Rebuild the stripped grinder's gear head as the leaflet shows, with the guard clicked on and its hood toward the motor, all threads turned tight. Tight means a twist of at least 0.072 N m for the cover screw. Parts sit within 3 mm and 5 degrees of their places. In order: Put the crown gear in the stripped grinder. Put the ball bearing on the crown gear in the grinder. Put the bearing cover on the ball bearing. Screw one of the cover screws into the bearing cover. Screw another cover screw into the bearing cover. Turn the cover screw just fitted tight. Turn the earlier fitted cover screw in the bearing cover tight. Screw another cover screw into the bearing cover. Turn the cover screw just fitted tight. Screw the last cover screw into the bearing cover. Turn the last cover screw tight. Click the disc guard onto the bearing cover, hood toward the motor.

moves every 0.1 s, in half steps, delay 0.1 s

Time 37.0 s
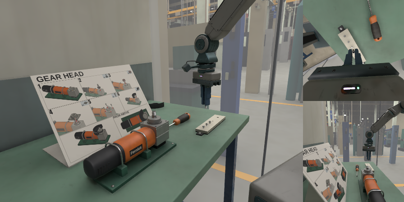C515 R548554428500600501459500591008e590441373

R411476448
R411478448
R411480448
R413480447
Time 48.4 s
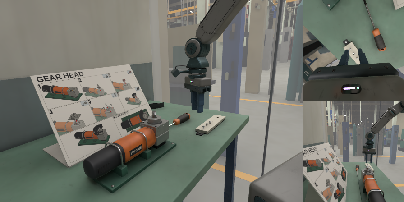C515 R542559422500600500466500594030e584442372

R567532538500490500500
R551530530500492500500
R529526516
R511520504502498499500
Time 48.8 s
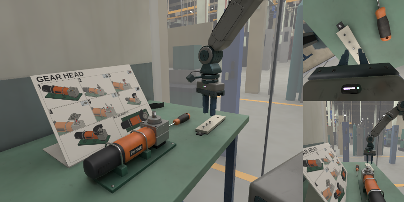C515 R555566429500600499459501591030e590444378

R500510500
hold
R500500500500500500500
hold
R500500500
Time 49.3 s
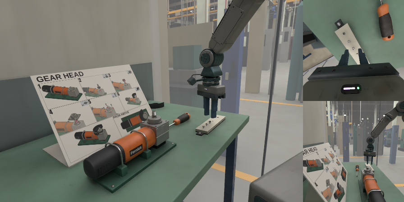C515 R555568429500600500459500591030e589445380

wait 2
R500510500500500500493
R500520500500500500489
R500526500
R499524498
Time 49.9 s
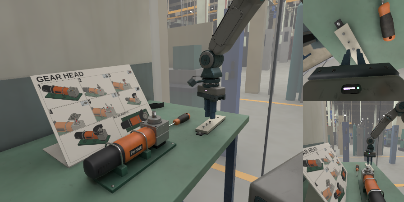C515 R555570430500600500459500591019e589446381

R499518498
R500512500
hold
R500502500
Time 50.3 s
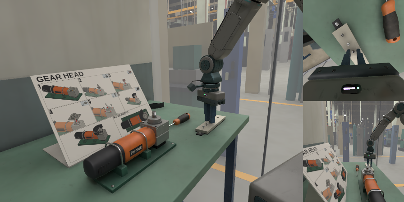C515 R555574430500600500459500591019e588448383

R500500500500500500481
hold
hold
hold
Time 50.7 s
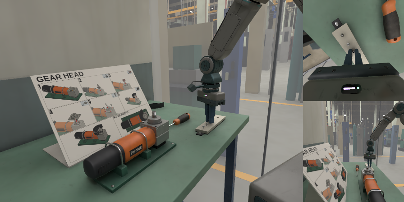C515 R555574430500600500459500591008e588448384

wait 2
R500488500
R499472498
R497446499
R493430494
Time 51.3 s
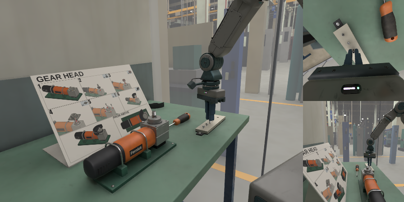C515 R555570429500600500459500591008e589447382

R471428478
R447438460
R428452447
R419466442
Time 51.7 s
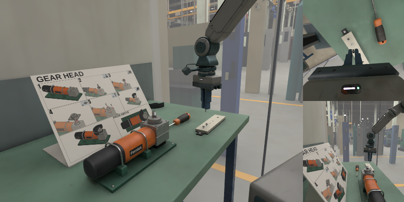C515 R547556424500600500459500591008e589441372

R415474437
R414480435
R414480435
R415482437
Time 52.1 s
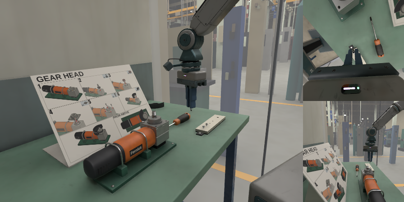C515 R529551410500600500459500591008e584439366

R418482438
R421484441
R433492449
R448500462
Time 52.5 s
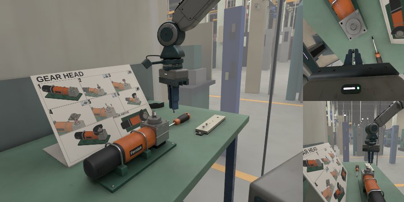C515 R512547397500600500459500591008e577439362

R469508479
R488514492
R499512498
hold
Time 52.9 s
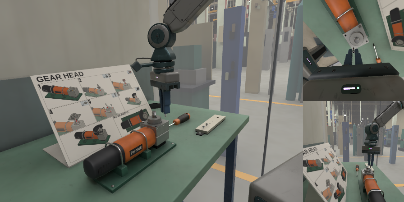C515 R507549393500600500459500591008e573441363

hold
hold
R501500502
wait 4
R501502502
R501506502
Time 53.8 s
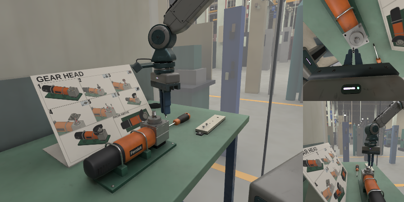C515 R507549393500600500459500591008e573441363

R501510502
R502510499
R502510499
R500512500
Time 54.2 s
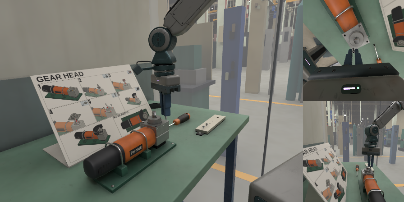C515 R507551393500600500459500591008e572441364

R500512500
R500512500
R500512500
R500512500
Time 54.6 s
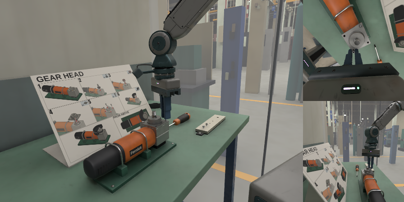C515 R507554393500600500459500591008e571442364

R500512500
R500510500
R501506502
R500500500
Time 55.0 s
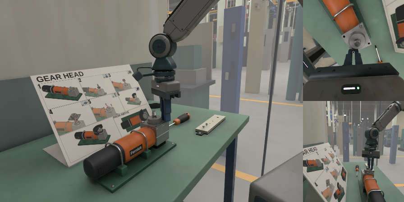C515 R507555393500600500459500591008e571443365

hold
hold
hold
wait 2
R501500502502512499500
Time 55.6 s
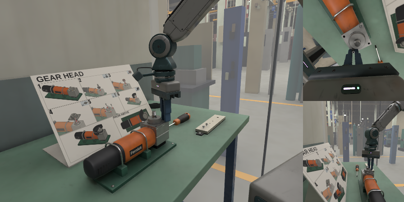C515 R507555393500600500459500591008e571443365

R501502502502526499500
R501502502500544500500
R501502502500552500510
R501502502500538500504
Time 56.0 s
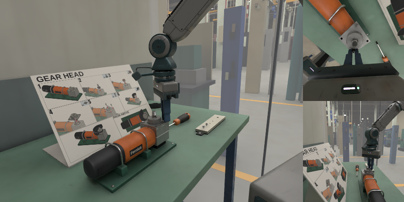C515 R507555393500600500480500598008e570442364

hold
hold
R499500498
R496498486
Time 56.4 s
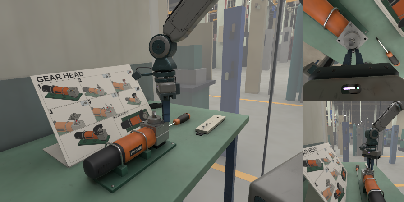C515 R507556394500600500492500600012e569442363

R497498477
R509498481
R520498487
R517496510
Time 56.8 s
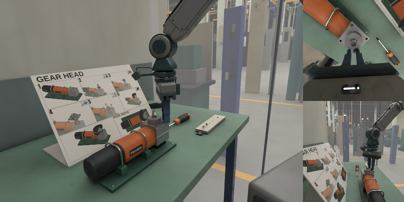C515 R507556393499600501492499600014e570442362

R504496529
R486498528
R476500515
R483502490
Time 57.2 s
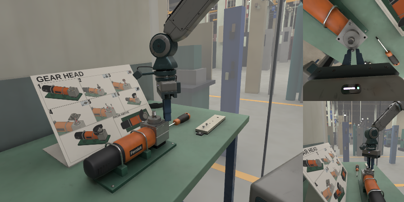C515 R508555394500600499491501600014e570442364

R497502469
R517502468
R528500483
R523498512
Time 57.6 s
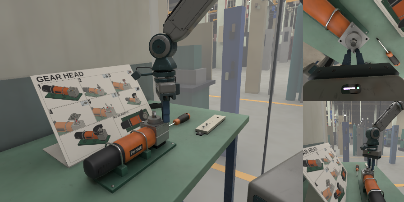C515 R508556393499600501492499600015e570442362

R505496535
R483498536
R471500519
R479500492
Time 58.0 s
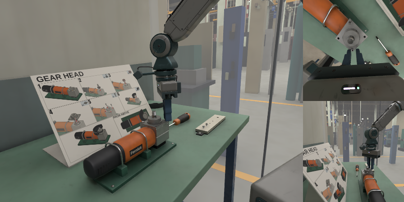C515 R508555394501600498490502600015e570443364

R494502468
R518502466
R528500483
R523498512
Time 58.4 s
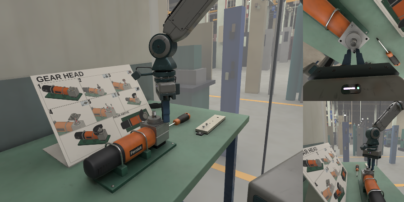C515 R508555393499600501492499600015e570442362

R505496535
R481498537
R472500521
R481500491
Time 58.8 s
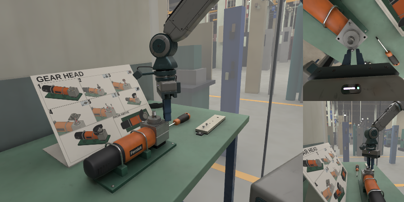C515 R507555394501600498490502600015e570443364

R499502468
R518502468
R528502483
R520500511
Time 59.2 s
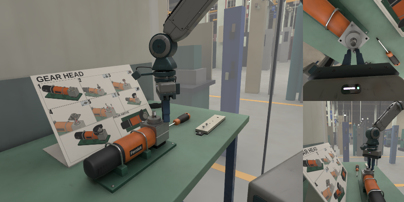C515 R508555393499600501492499600015e570442362

R505498535
R483496536
R474498520
R479500492
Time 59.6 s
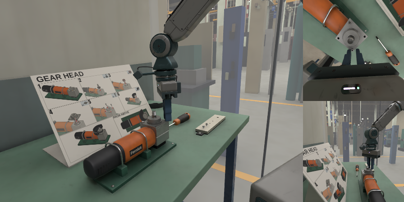C515 R508555394501600498491502600015e570443364

R494502468
R516502467
R528500483
R523498512
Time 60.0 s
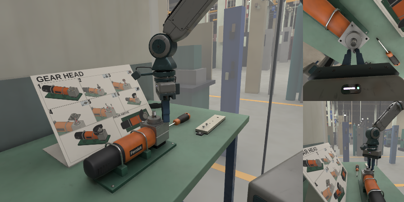C515 R508555393499600501492499600015e570442362

R505498535
R483498536
R473500523
R479504507
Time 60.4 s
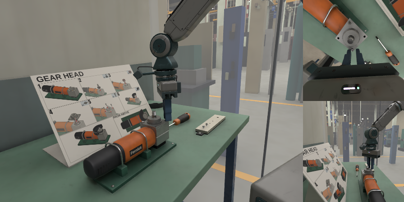C515 R508555394501600498490502600015e570443364

R494508496
R503508497
R504508498502500499504
R503506501502500499500
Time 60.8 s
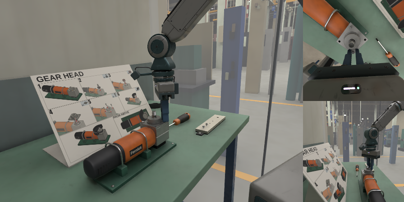C515 R506556394500600499492501600013e569443364

R499502498
hold
hold
R499502483500500500495
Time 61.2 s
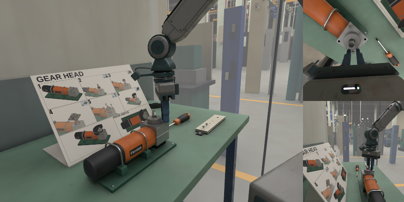C515 R507556394500600500492500600016e569443363

R500500470
R510500474
R522500481
R522498510
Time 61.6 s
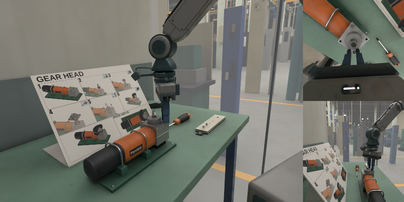C515 R507556392499600502492498600015e569442362

R509498535
R488498536
R474500520
R479500492
